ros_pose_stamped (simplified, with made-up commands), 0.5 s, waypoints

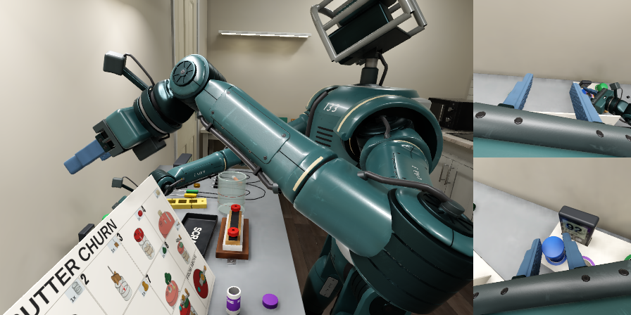R 660 149 68, 58 54 -61, 69 -73 0, 34. L 533 356 361, 82 -7 -56, -9 -100 -1, 61. Base. Camera 273 768 499, 8 -96 -28, -99 -10 4
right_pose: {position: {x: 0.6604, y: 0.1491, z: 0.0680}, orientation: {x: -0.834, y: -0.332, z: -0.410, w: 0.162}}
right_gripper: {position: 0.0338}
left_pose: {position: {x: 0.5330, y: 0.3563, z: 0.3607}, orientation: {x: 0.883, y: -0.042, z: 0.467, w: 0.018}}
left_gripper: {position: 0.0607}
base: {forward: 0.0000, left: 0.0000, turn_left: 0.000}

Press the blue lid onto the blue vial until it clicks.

right_pose: {position: {x: 0.6599, y: 0.1486, z: 0.0466}, orientation: {x: -0.838, y: -0.333, z: -0.402, w: 0.157}}
right_gripper: {position: 0.0167}
left_pose: {position: {x: 0.5356, y: 0.3569, z: 0.3586}, orientation: {x: 0.884, y: -0.042, z: 0.466, w: 0.019}}
base: {forward: -0.0001, left: 0.0006, turn_left: 0.000}
